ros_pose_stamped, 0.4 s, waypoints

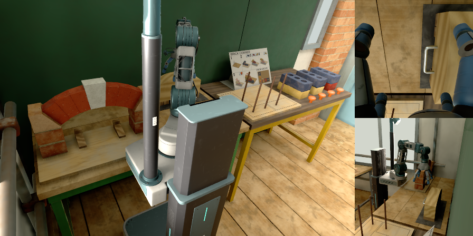R 491 -272 244, 0 0 -100, 70 -71 0, 160, tips 0 -94 157, 94 0 157, 0 93 158, -94 0 157. Base. Camera -624 424 783, 71 -45 -55, -50 -86 7
pose: {position: {x: 0.4912, y: -0.2721, z: 0.2438}, orientation: {x: 0.926, y: 0.378, z: 0.000, w: 0.000}}
gripper: {position: 0.1604}
thumb: {thumb_x: 0.0000, thumb_y: -0.0937, thumb_z: 0.1569}
index: {index_x: 0.0936, index_y: 0.0000, index_z: 0.1570}
middle: {middle_x: 0.0000, middle_y: 0.0934, middle_z: 0.1576}
ring: {ring_x: -0.0938, ring_y: 0.0000, ring_z: 0.1571}
base: {forward: 0.0000, left: 0.0000, turn_left: 0.000}

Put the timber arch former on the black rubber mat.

pose: {position: {x: 0.4923, y: -0.2731, z: 0.2448}, orientation: {x: 0.924, y: 0.382, z: 0.001, w: 0.000}}
thumb: {thumb_x: 0.0000, thumb_y: -0.0940, thumb_z: 0.1567}
index: {index_x: 0.0937, index_y: 0.0000, index_z: 0.1570}
middle: {middle_x: 0.0000, middle_y: 0.0952, middle_z: 0.1575}
ring: {ring_x: -0.0939, ring_y: 0.0000, ring_z: 0.1570}
base: {forward: 0.0009, left: 0.0000, turn_left: 0.000}
